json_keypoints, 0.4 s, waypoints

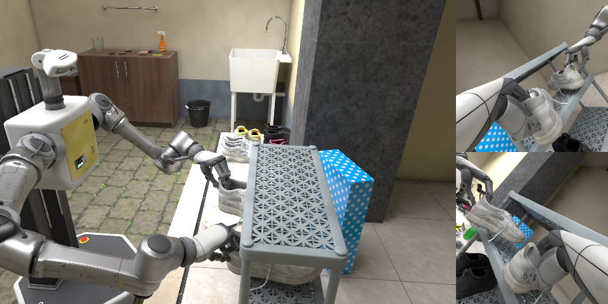R 722 -436 357, 48 32 -82, 62 54 58, 14, tips 16 35 133, 26 70 135, 6 61 134, -11 47 60. L 676 -146 372, 50 -37 -78, -64 45 -62, 12, tips 16 -32 134, 25 -65 134, 7 -55 135, -11 -46 60. Camera 750 -1083 972, -6 89 -45, 100 7 2
{"right": {"points": [663.9, -474.3, 454.8, 711.1, -444.6, 347.2, 731.9, -426.6, 366.6], "thumb": [16.1, 35.4, 133.4], "index": [26.0, 69.7, 134.5], "middle": [5.8, 60.9, 134.0], "ring": [-11.2, 47.1, 60.2]}, "left": {"points": [615.5, -101.9, 465.9, 665.8, -138.6, 362.1, 686.0, -152.9, 381.8], "thumb": [15.6, -32.2, 133.8], "index": [25.2, -65.3, 134.5], "middle": [6.5, -54.7, 135.4], "ring": [-11.2, -46.3, 60.1]}}

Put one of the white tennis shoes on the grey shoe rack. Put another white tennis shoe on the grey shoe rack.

{"right": {"points": [674.9, -473.3, 443.3, 725.0, -440.6, 338.8, 737.8, -430.3, 350.1], "thumb": [11.1, 56.5, 125.4], "index": [26.2, 66.8, 134.0], "middle": [6.0, 49.5, 127.9], "ring": [-11.2, 46.4, 60.4]}, "left": {"points": [638.2, -157.5, 461.4, 701.2, -178.7, 361.0, 716.2, -183.5, 373.4], "thumb": [9.5, -59.1, 123.9], "index": [24.3, -58.1, 132.6], "middle": [5.8, -46.6, 131.2], "ring": [-11.2, -46.2, 60.4]}}
